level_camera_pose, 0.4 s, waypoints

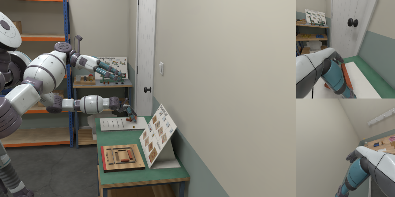R -148 293 1325, 84 43 32, 37 -2 -93, 119, tips 21 -14 152, 30 130 154, 6 130 155. L -79 874 2262, 65 76 0, 1 0 -100, 85, tips 22 13 152, 22 -129 153, 9 -54 93. Base. Camera 1729, 1 30 95, 100 -3 0
R463573581584543532537498407119t500500500i500500500m500500500 L480718815565576500501500400085t500500500i500500500m500500500 B500500500

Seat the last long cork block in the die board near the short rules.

L480719815565576500501500400080t499496502i499506502m500499499
